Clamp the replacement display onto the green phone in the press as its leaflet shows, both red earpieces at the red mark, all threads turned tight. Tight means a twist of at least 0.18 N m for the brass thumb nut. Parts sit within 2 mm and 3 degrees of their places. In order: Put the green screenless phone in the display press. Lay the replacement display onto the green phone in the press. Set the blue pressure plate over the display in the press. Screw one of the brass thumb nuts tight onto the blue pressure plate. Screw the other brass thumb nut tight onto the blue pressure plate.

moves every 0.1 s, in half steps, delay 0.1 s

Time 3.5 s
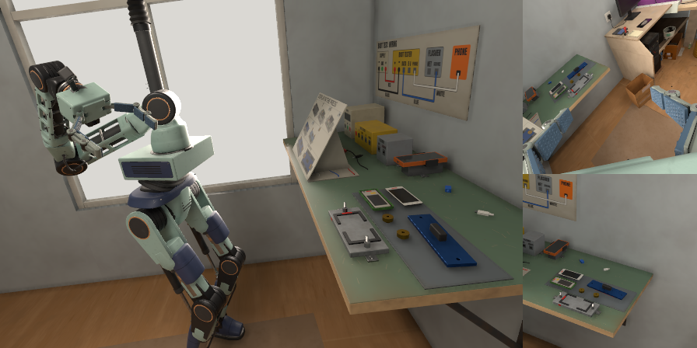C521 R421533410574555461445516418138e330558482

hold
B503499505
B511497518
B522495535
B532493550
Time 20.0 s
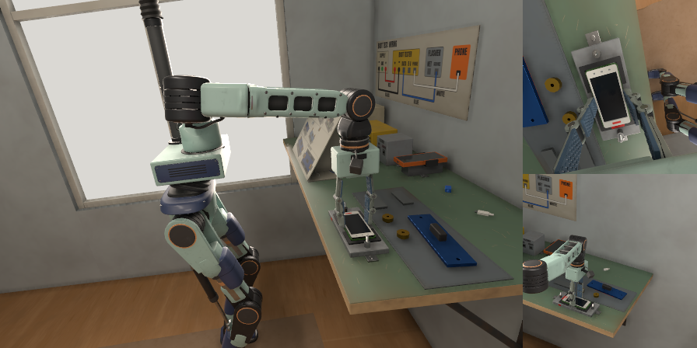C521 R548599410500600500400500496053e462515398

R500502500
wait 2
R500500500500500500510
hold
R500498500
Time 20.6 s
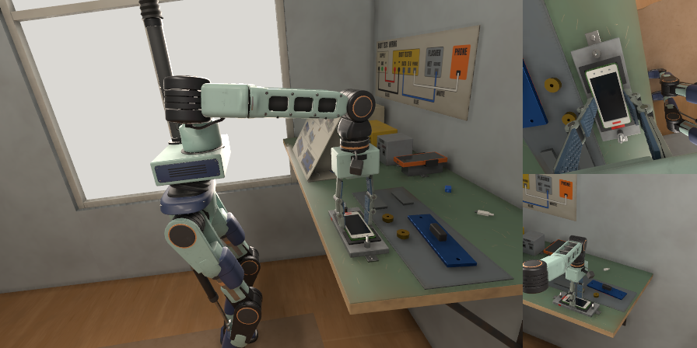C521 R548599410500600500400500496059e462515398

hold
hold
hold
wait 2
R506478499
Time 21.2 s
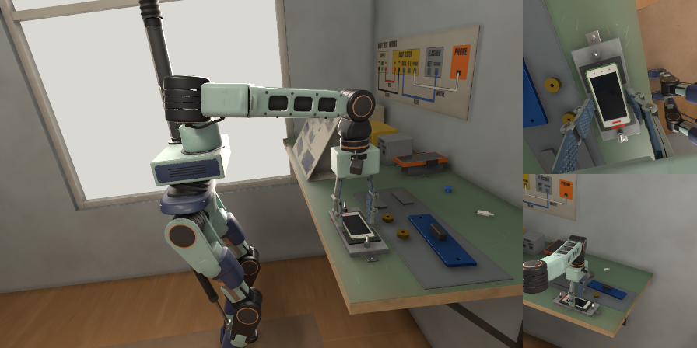C521 R548598410500600500400500496064e462514399

R515460495498500498493e509484504
R546460484487502499500e540480514
R576476473475504499484e576480526
R590490470463506500500
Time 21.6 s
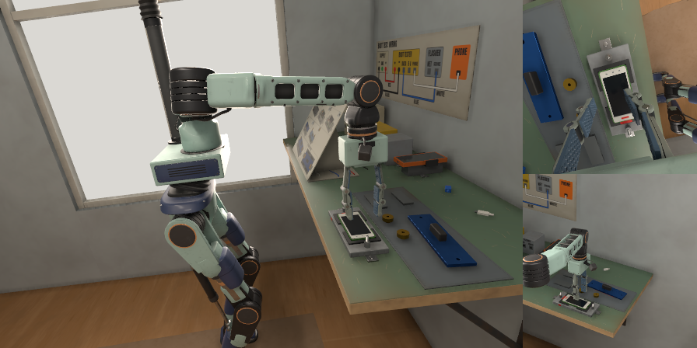C521 R558591407500600491400500497051e471510402

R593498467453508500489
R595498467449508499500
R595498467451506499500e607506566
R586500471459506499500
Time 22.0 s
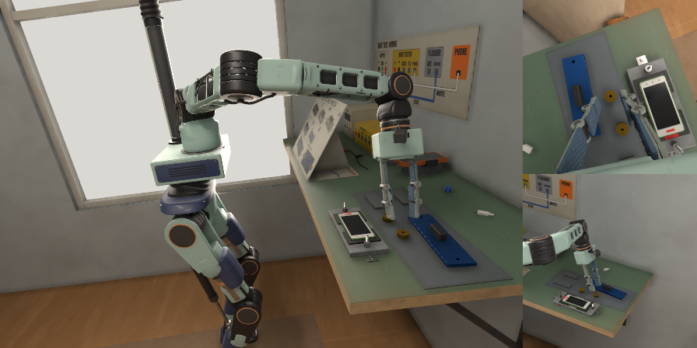C521 R578590399498590457400499503040e495508414

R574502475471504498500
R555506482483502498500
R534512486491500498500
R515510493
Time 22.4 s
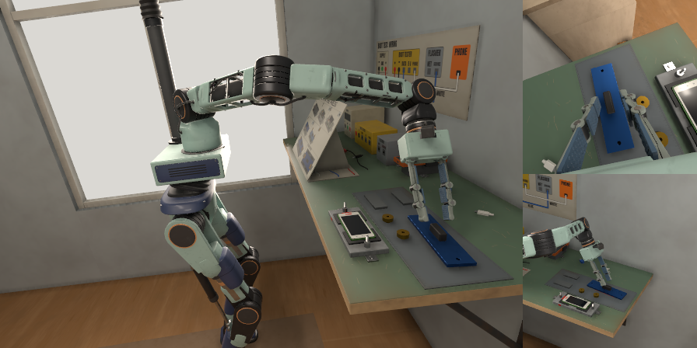C521 R590592395496584445400499506040e508513424

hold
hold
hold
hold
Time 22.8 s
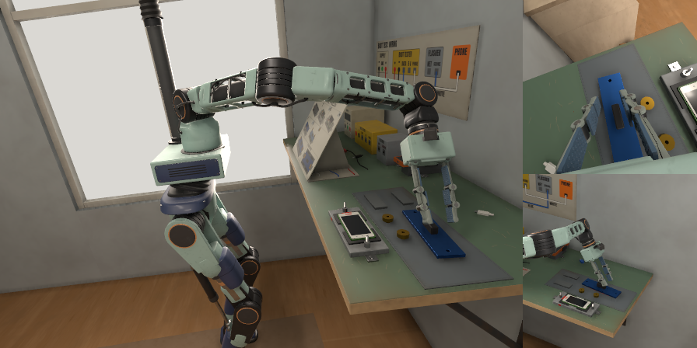C521 R591592395497583445400500505040e508513424

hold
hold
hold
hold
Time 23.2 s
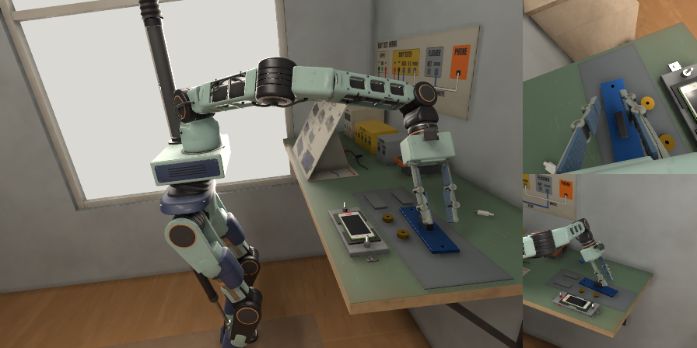C521 R591592395497583445400500505040e508513424

R498494519502500502500
R496488536
R495492540502500502500
R493502532
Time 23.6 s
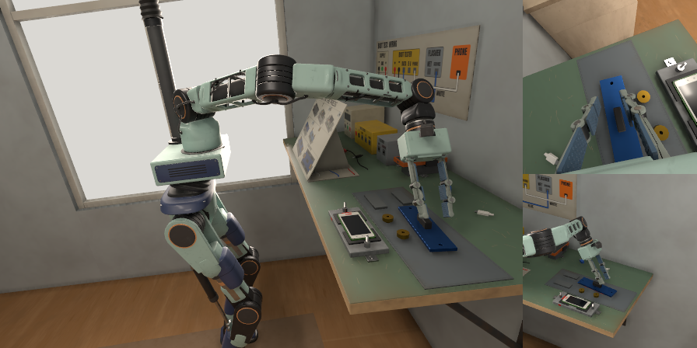C521 R590591401497584446400499505040e508511425

R496506517
R499502506
hold
hold
R498512511498502500500
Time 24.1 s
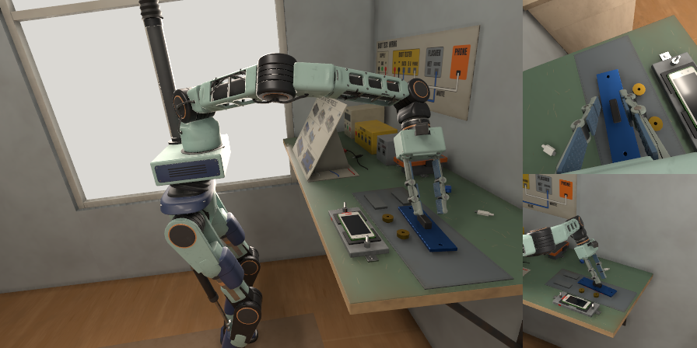C521 R589591403496584446400499505040e508511425

R497522521498504498500
R499526521498502498500
R498522511
R499522506
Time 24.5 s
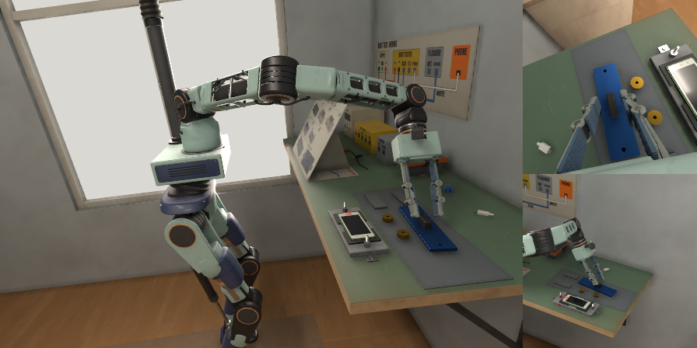C521 R589596407496583445400500507040e510513427

R501520504
hold
R500504500
R500500500500500500468
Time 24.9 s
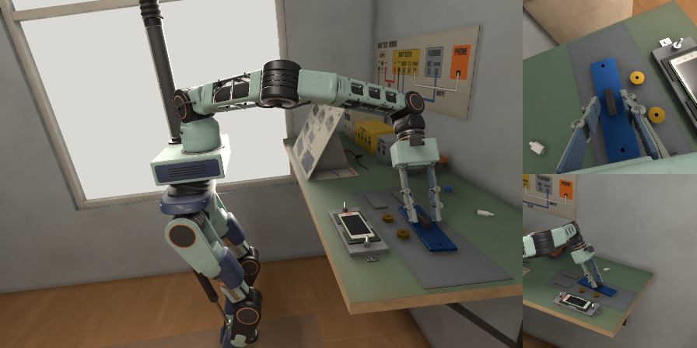C521 R589599407496583445400500507040e510515427

hold
hold
hold
hold
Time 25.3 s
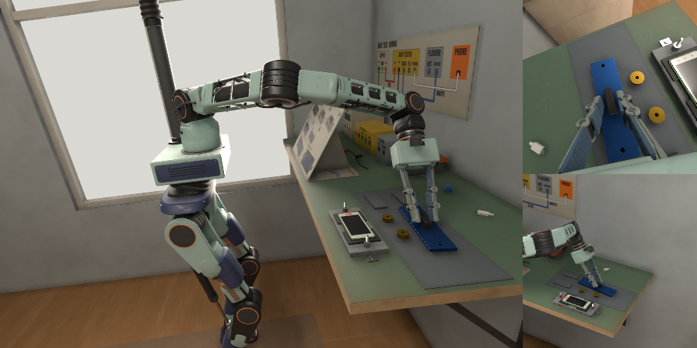C521 R589599407496583445400500507016e510515427

hold
hold
hold
R500480500e495498495
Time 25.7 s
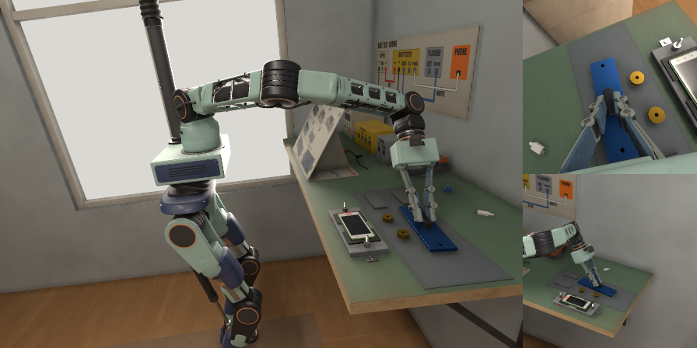C521 R589599407496583445400500507015e510515427

R496458499e490484492
R480438500500498500500
R460432503
R434452507500496500500
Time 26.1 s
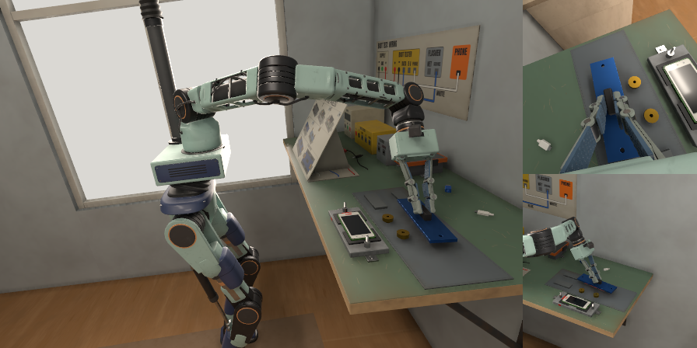C521 R586589408497583445400500506015e505507423

R411480507500492500500
R401496508500490502500e424466451
R402500510500492502500e427472459
R410500508500494502500e436474469
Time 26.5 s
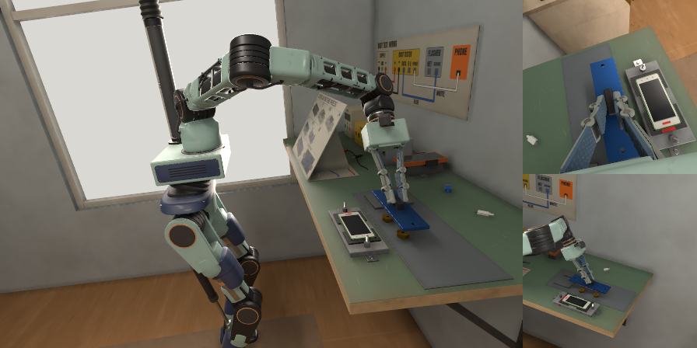C521 R567585410502583444400501499015e488499413

R418502508500496502500e443478476
R436504506e457486483
R454510504e473494490
R472514502e488502494
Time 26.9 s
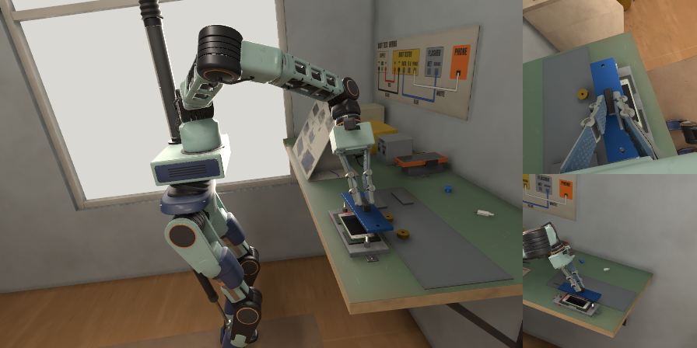C521 R551586411503583444400501496015e478495409

R486516501500500502500
R494510501
R498504502
hold
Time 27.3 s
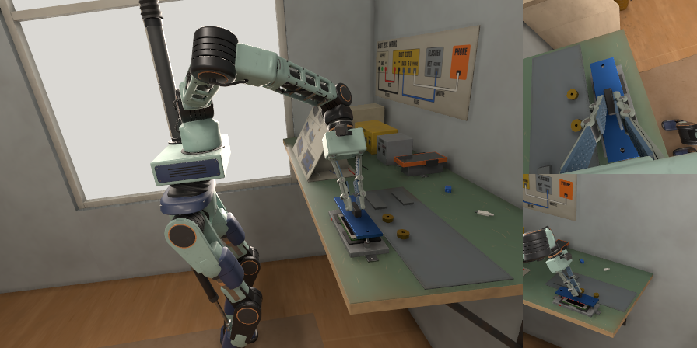C521 R548589412502583445400500496015e478496408

hold
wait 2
R500500502
R500504502
R500504500
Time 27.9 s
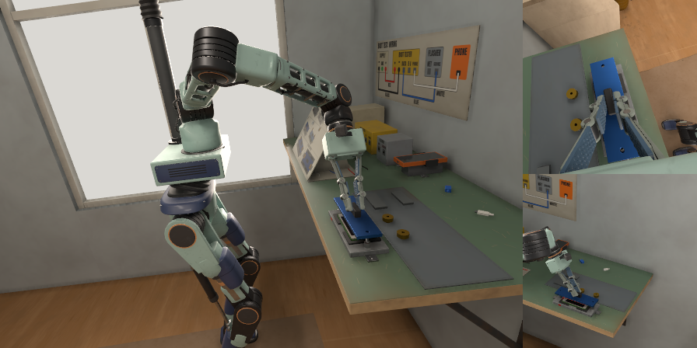C521 R548589412502583445400500496015e478496408

R500504500
R500504500
R500506500
R500508500
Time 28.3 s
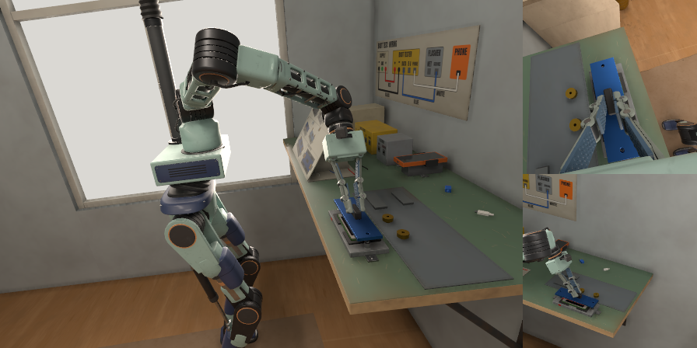C521 R548591412502583445400500496015e478497408

R500508500
R500508502
R500508502
R500508500
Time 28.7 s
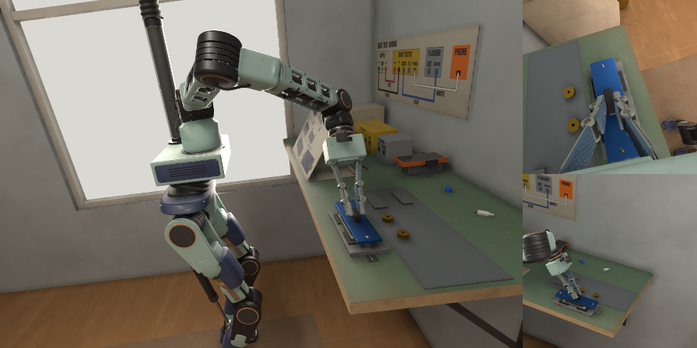C521 R548593412502583445400500496015e479498408

R498506498
R498504500
R500504500
R500504500
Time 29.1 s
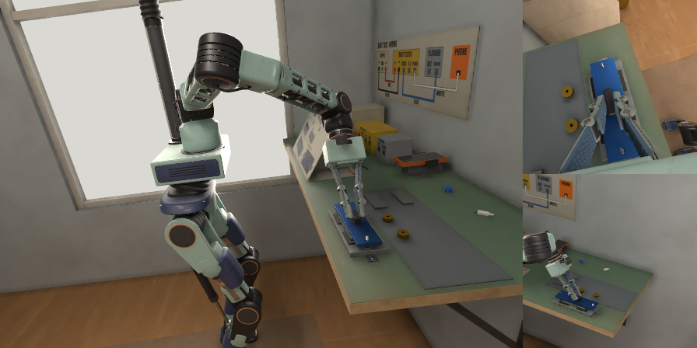C521 R548594412502583445400500496015e479499408

hold
hold
R500502500500500500512
R500500500
R500498500
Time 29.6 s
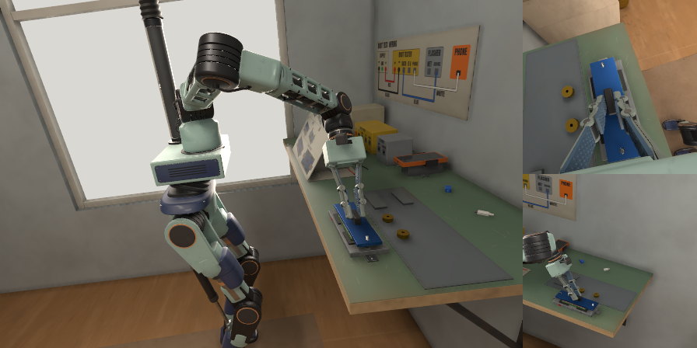C521 R548594412502583445400500496027e479499408

hold
hold
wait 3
R504480501
R511460502502492502505e485482499
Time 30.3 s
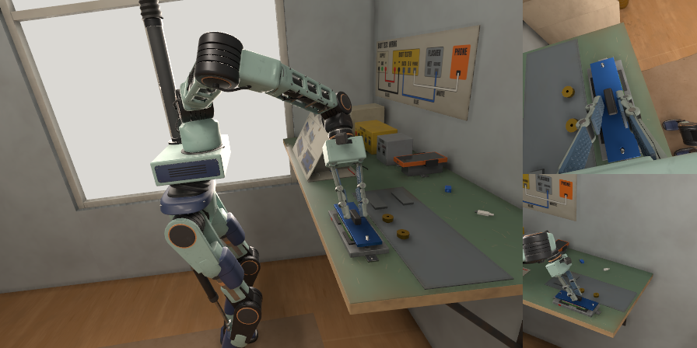C521 R548594412502583445400500496027e479498408

R528460506511460504500e456482487
R543474509520428506507e434488478
R545486510525412509500e426502473
R541496511523408511505e437518473
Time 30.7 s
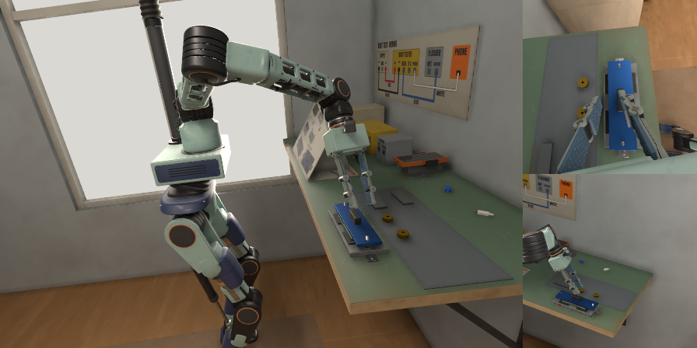C521 R555586413517589457408498460037e468496405

R537500510520406516500e456530477
R535500509517408519504e484538483
R535502509513408522500e512542491
R533506509509404523500e541544499
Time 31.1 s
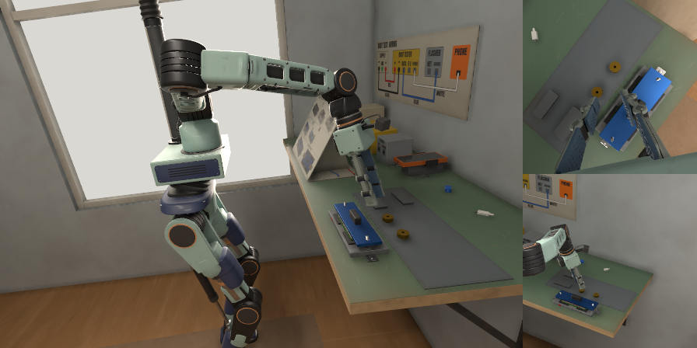C521 R563586415524596487457499410046e465503401

R533512509503406524500e561542509
R530518508499406525500
R524528507495416524500
R515538505492428518500
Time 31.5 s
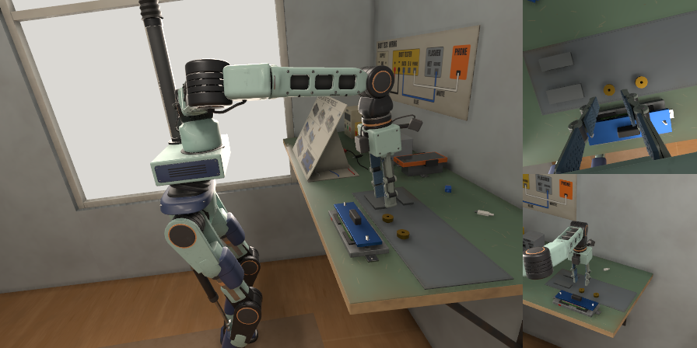C521 R570589417508600503526500403046e480511405

R509538502494452510500
R502532500497478505500
R500518498498492500500
hold
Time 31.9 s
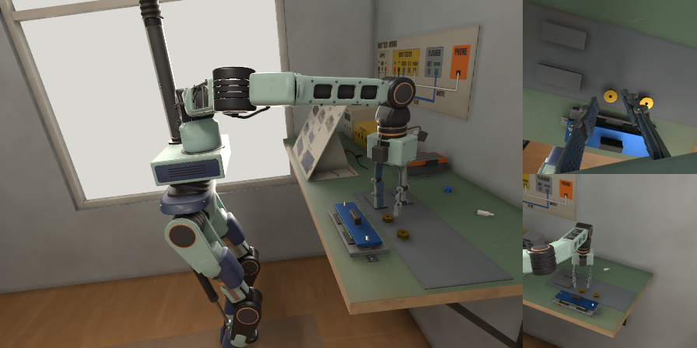C521 R571597417499600501554501416046e486514407

hold
R500500500
hold
R500506500
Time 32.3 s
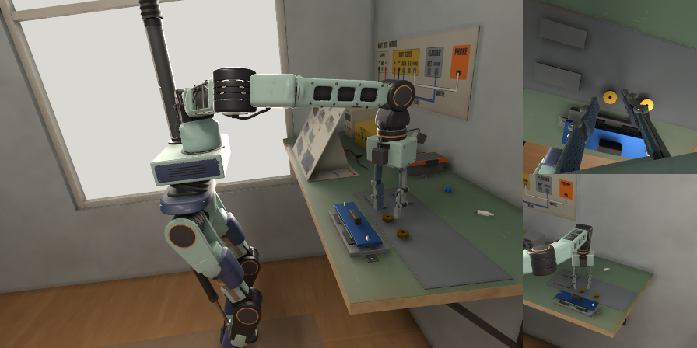C521 R572597417500600500554500416046e485514407

R498516498
R495522497500502500500
R498522498e497516497
R500516500e500514498
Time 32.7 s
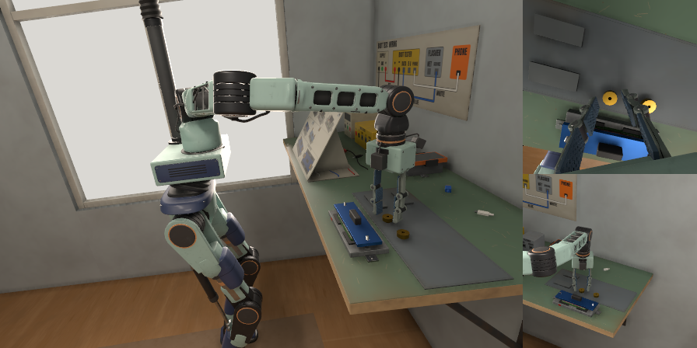C521 R571601417500600500553500416046e485516407

Re502508500
hold
R500500500
R500502500500500500471
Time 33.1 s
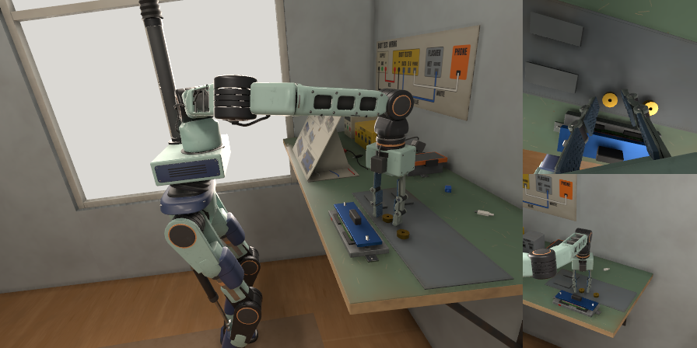C521 R571602417500600500553500415046e485517407

hold
hold
hold
hold
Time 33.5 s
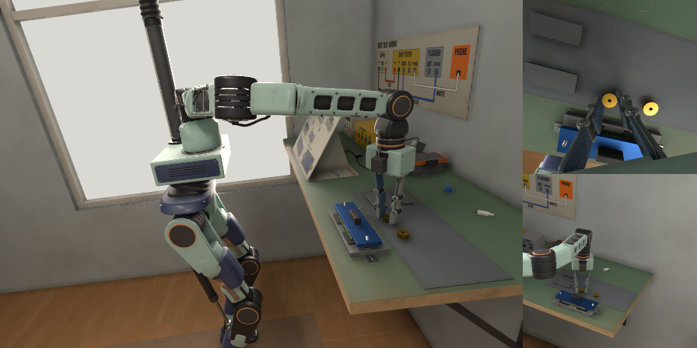C521 R571602417500600500553500415025e485518407

hold
hold
hold
R500478500500498500500
R498454500500490500500
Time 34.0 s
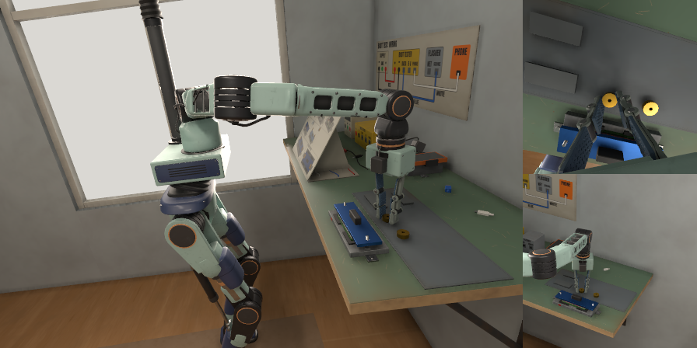C521 R571600417500600500554500416025e485517407

R487440507500458500500
R476442513500426500500
R467460520500408500500e471486488
R458480524500402502500e468502485
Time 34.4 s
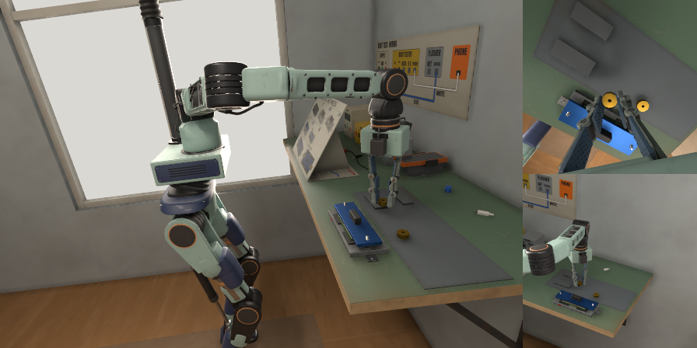C521 R566589420501600500587499452025e480511405

R456494524500402502500e466502485
R456498524500400502500e468504487
R455500527500404502500e468508487
R453502527500416502500
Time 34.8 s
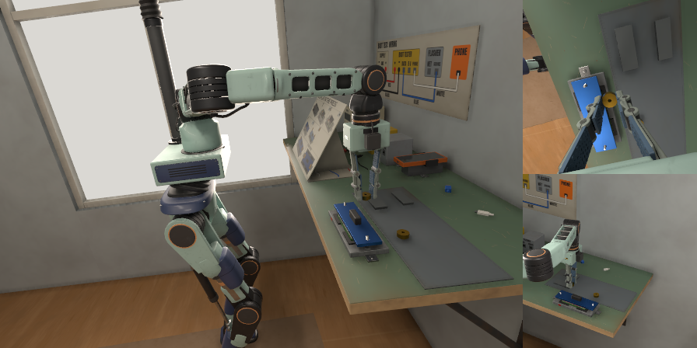C521 R557588426500600499597500524025e472512402

R455504527500440502500
R460506523502466500500
R473512516502484500500
R484516510
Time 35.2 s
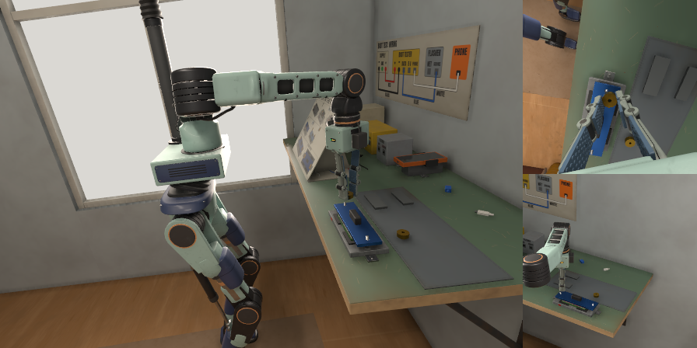C521 R548590431501600500585499553025e466512400

R495510505500500502500
R498504502
hold
hold
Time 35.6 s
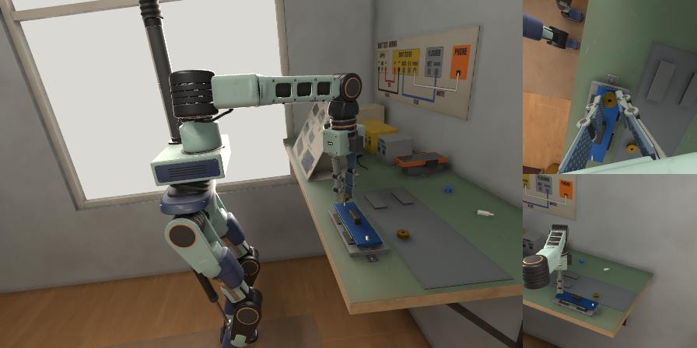C521 R547591431500600500585500553025e466512400

hold
R500500498
R501500496
R501502496
hold
R500504500
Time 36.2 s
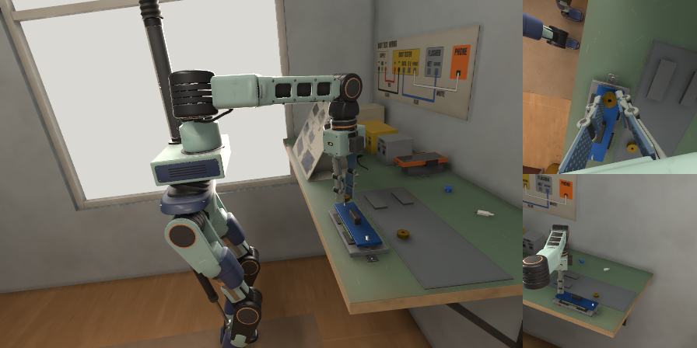C521 R547591431500600500585500553025e466513400

R500504500
R500504500
R500504500
R500504500
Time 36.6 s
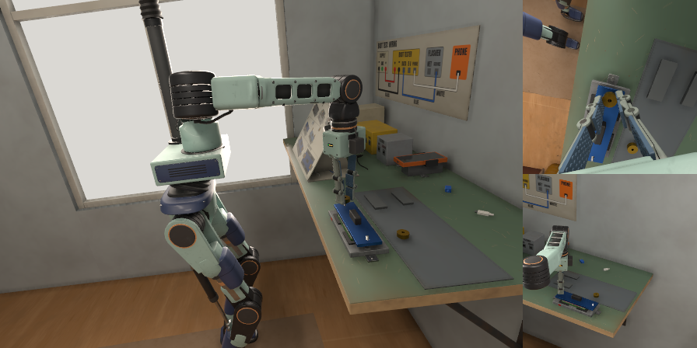C521 R547592431500600500585500553025e466513400

R500506500
R500506500
R500504498e502508500
hold
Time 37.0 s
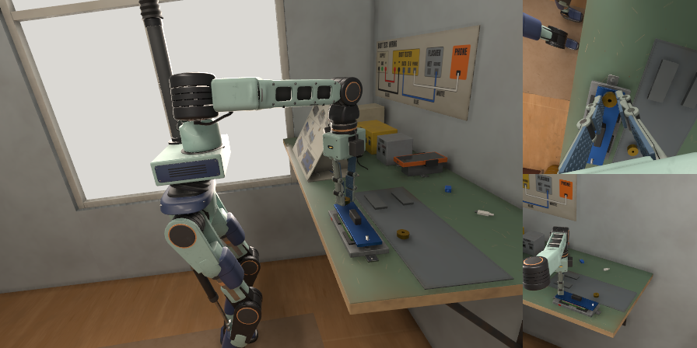C521 R547593431500600500585500553025e466514399

hold
R500504500
R500504500500508500500
R500504498500544500500
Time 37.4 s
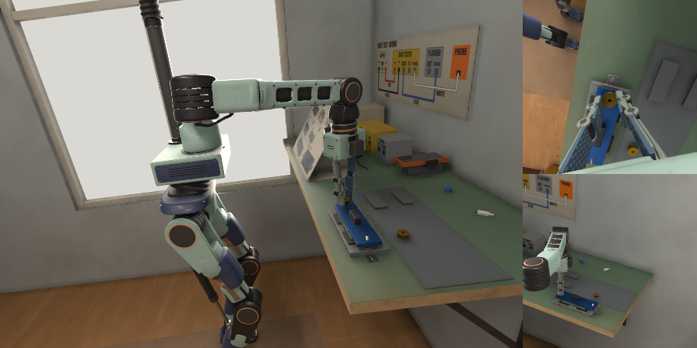C521 R547593431500600500585500553025e466514399

R500504498500584500500e498492500
R500504500500602500500
R500504500500606500500e505492503
R500504500500606500500
